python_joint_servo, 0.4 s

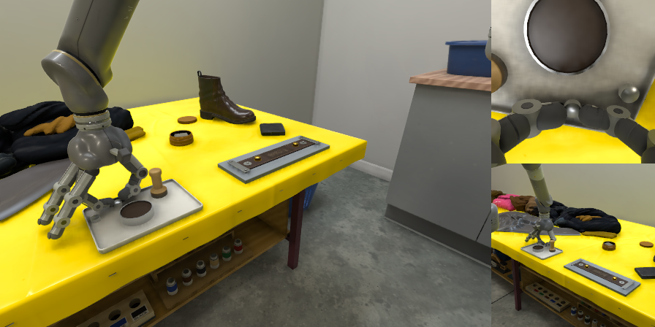R joints -2 75 9 64 -26 49 -79, 730 78 12, 0 0 -100, 18 98 0, 11, tips 0 -18 158, 30 124 157, 0 16 160, -30 125 157. Torso joints 856. Base. Camera 233 342 338, 46 -77 -44, -86 -51 -2
arm.servo_j([-0.029, 1.308, 0.160, 1.115, -0.460, 0.855, -1.370])
arm.gripper.move(0.011)
arm.move_thumb(0.000, -0.018, 0.158)
arm.move_index(0.030, 0.124, 0.157)
arm.move_middle(0.000, 0.016, 0.160)
arm.move_ring(-0.030, 0.125, 0.157)
torso.move(0.856)
base.move(0.000, 0.000, 0.000)

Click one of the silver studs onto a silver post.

arm.servo_j([-0.029, 1.310, 0.160, 1.113, -0.460, 0.854, -1.370])
arm.gripper.move(0.000)
arm.move_thumb(0.000, -0.016, 0.156)
arm.move_index(0.030, 0.118, 0.162)
arm.move_middle(0.000, 0.010, 0.158)
arm.move_ring(-0.030, 0.118, 0.162)
